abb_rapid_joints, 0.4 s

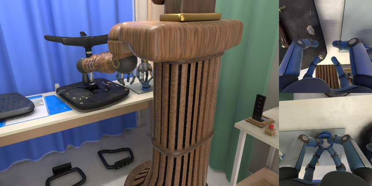R joints 62 85 -95 120 83 -88 25, 578 -288 87, -2 0 -100, 84 55 -2, 23, tips 0 -22 174, 24 -2 175, 2 21 174, -22 1 174. L joints 10 77 -81 91 -103 99 24, 636 -124 109, 0 0 -100, 56 -83 0, 71, tips 0 45 179, 45 0 179, 0 -45 179, -45 0 178. Torso joints 209. Base. Camera -733 774 648, 74 -56 -37, -61 -79 -2
T_ROB_R: MoveAbsJ [62.0,84.9,-95.3,119.8,83.5,-88.5,25.0], vmax, fine, tool0;
T_ROB_R: g_MoveTo 23.3;
T_ROB_R: Set_thumb [0.0,-22.4,173.9];
T_ROB_R: Set_index [23.7,-2.3,175.0];
T_ROB_R: Set_middle [1.5,20.5,173.8];
T_ROB_R: Set_ring [-22.4,0.6,174.5];
T_ROB_L: MoveAbsJ [9.6,76.8,-81.2,91.3,-103.4,98.7,23.5], vmax, fine, tool0;
T_ROB_L: g_MoveTo 71.0;
T_ROB_L: Set_thumb [0.0,45.4,178.6];
T_ROB_L: Set_index [45.4,0.1,178.6];
T_ROB_L: Set_middle [-0.1,-45.2,178.9];
T_ROB_L: Set_ring [-45.4,-0.5,178.2];
Set_torso [208.5];
Set_base [0.0,0.0,0.0];

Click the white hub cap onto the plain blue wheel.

T_ROB_R: MoveAbsJ [62.1,84.4,-95.9,119.6,82.8,-88.2,24.8], vmax, fine, tool0;
T_ROB_R: g_MoveTo 8.8;
T_ROB_R: Set_thumb [0.0,-10.8,167.4];
T_ROB_R: Set_index [0.7,-0.3,160.9];
T_ROB_R: Set_middle [-0.5,1.0,161.3];
T_ROB_R: Set_ring [-1.0,-0.3,161.0];
T_ROB_L: MoveAbsJ [9.6,76.8,-81.2,91.2,-103.4,98.7,23.5], vmax, fine, tool0;
T_ROB_L: g_MoveTo 71.3;
T_ROB_L: Set_thumb [0.0,45.0,179.0];
T_ROB_L: Set_index [44.9,0.1,178.6];
T_ROB_L: Set_middle [-0.1,-44.7,178.4];
T_ROB_L: Set_ring [-45.7,-0.5,178.3];
Set_base [-0.1,0.0,0.0];
